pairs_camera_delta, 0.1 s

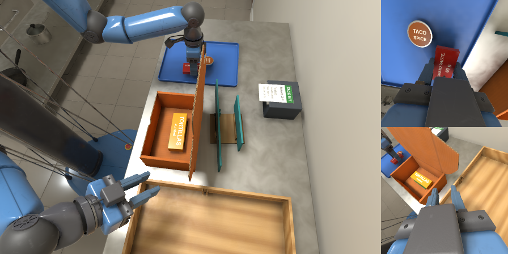R -98 134 471, 67 -19 72, 60 70 -39, 32. L 16 -245 828, 4 46 89, -6 89 -46, 48. Base. Camera 1511, -4 -46 -88

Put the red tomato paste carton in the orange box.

R: position x=+0 y=+0 z=+0 | L: position x=-9 y=+3 z=-38 rotation rx=+1.0 ry=+6.5 rz=+9.5 grip=-4 | base forward=+0 left=+0 turn_left=+0.0
